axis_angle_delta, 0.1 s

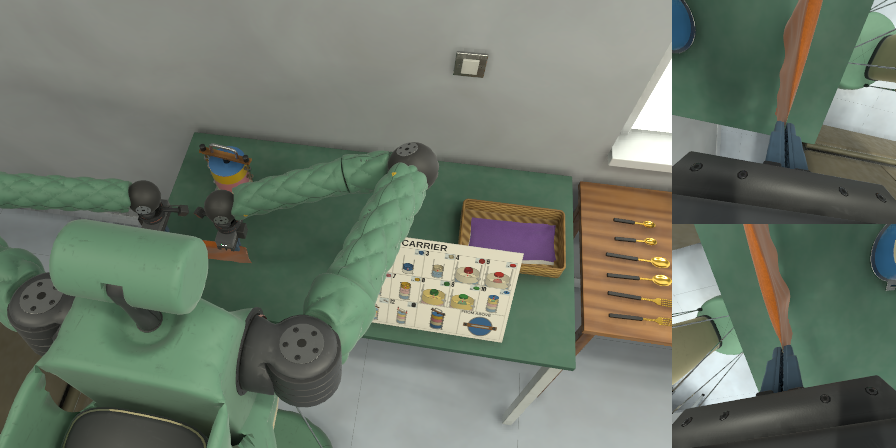R 508 104 179, 0 1 -100, 100 4 0, 2. L 499 312 181, -1 0 -100, -100 -4 1, 2. Base. Camera -227 -406 1672, 49 14 -86, 20 -98 -5

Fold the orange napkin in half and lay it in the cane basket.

right position: 1.8 -3.8 1.0; rotation: -0.20 0.21 -0.96 0.4; gripper: 0.5
left position: 1.8 -3.7 1.0; rotation: -0.97 -0.08 0.21 0.1; gripper: 0.5
